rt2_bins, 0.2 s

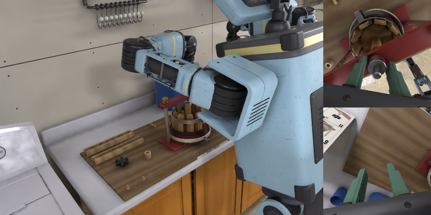R 469 -349 265, 0 1 -100, -66 75 1, 37. L 424 23 248, 1 -1 -100, -66 -75 0, 37. Base. Camera -395 777 679, 73 -54 -42, -62 -78 -8

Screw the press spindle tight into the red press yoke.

0 128 128 128 128 128 128 170 128 128 128 127 129 216 169 128 128 128
